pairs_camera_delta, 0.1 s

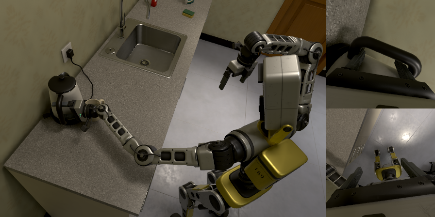R 298 -109 975, -15 62 77, 87 -29 40, 110. L -481 9 1049, -100 -3 4, -2 -57 -82, 85. Camera 1010, 15 -61 -77

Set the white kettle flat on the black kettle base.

R: position x=+0 y=+0 z=+0 | L: position x=+3 y=+0 z=+0 rotation rx=-0.6 ry=+0.3 rz=+0.3 grip=-10
